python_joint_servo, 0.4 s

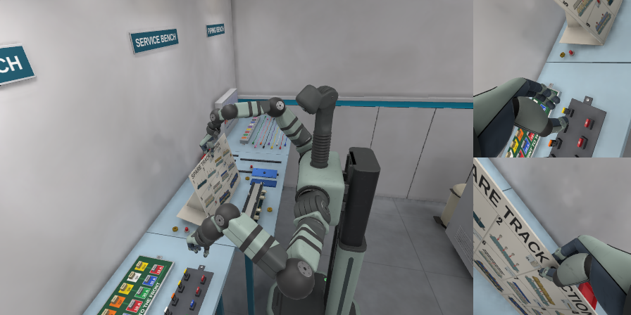R joints 146 3 47 69 63 -46 -27, 542 -77 274, -25 -1 -97, 97 2 -25, 0, tips 13 32 104, 18 42 105, 3 43 105, -10 41 102. L joints 146 84 63 112 78 -13 -83, 429 374 151, 0 0 -100, -90 43 0, 24, tips 13 -21 104, 19 -57 105, 5 -57 105, -8 -34 55. Torso joints 672. Base. Camera 119 922 842, 25 -84 -48, -97 -25 -6
right.servo_j([2.554, 0.051, 0.815, 1.203, 1.095, -0.795, -0.472])
right.gripper.move(0.000)
right.move_thumb(0.013, 0.032, 0.104)
right.move_index(0.018, 0.042, 0.105)
right.move_middle(0.003, 0.043, 0.105)
right.move_ring(-0.010, 0.041, 0.102)
left.servo_j([2.551, 1.468, 1.103, 1.951, 1.355, -0.235, -1.446])
left.gripper.move(0.024)
left.move_thumb(0.013, -0.021, 0.104)
left.move_index(0.019, -0.057, 0.105)
left.move_middle(0.005, -0.057, 0.105)
left.move_ring(-0.008, -0.034, 0.055)
torso.move(0.672)
base.move(0.000, 0.000, 0.000)

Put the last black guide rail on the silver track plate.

right.servo_j([2.497, 0.010, 0.763, 1.107, 1.063, -0.817, -0.501])
right.move_thumb(0.014, 0.058, 0.092)
right.move_index(0.015, 0.022, 0.094)
right.move_middle(0.003, 0.041, 0.104)
right.move_ring(-0.009, 0.036, 0.100)
left.move_middle(0.005, -0.057, 0.104)
